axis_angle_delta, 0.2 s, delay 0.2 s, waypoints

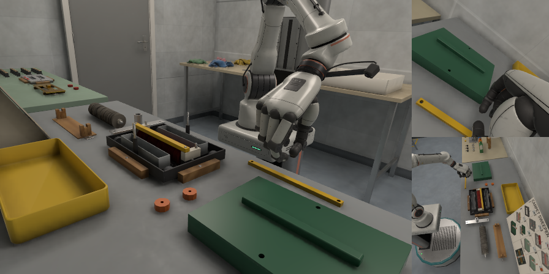R 484 400 881, 1 -1 -100, 100 -3 1, 7, tips 24 46 155, 25 87 157, 9 62 105, -14 57 94, -31 56 84. Camera 1016 686 1145, -65 -67 -35, -73 68 4

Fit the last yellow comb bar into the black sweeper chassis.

position: -1.2 2.6 -2.7; rotation: 0.54 0.39 -0.75 0.5; gripper: 0.7; thumb: 0.0 0.1 -0.1; index: 0.0 0.0 0.0; middle: 0.0 0.1 0.0; ring: 0.0 0.0 0.0; little: 0.1 0.0 0.0
